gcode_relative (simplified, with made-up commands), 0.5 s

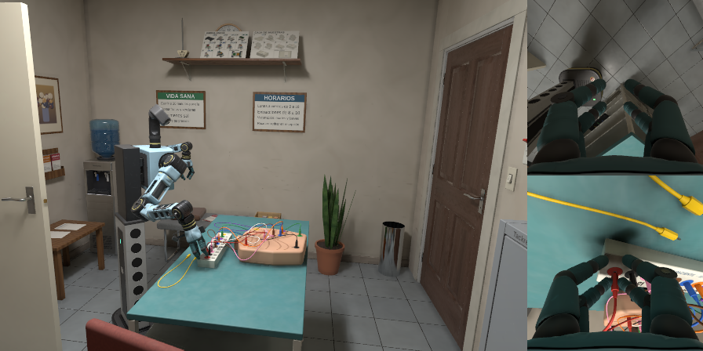R 30 -620 60, 34 -14 -93, 45 89 3, 17, tips 18 -16 130, 19 17 131, -19 10 130, -19 -11 131. L 371 320 206, 0 10 -100, 100 -1 0, 24, tips 19 20 131, 19 -20 131, -19 -20 131, -19 21 132. Base. Camera -598 -1904 693, 59 79 -19, 80 -59 2

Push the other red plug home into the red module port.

T1 G91 G1 X0.3 Y-0.1 Z7.3 A0.1 B0.6 C0.0 S21.7
T1 M100 (thumb) 0.0 -1.9 0.5
T1 M100 (index) 0.0 1.4 -0.4
T1 M100 (middle) 0.0 17.5 6.7
T1 M100 (ring) 0.0 -18.0 7.4
T2 G91 G1 X-0.1 Y-0.8 Z0.2 A0.0 B0.0 C0.0 S23.7
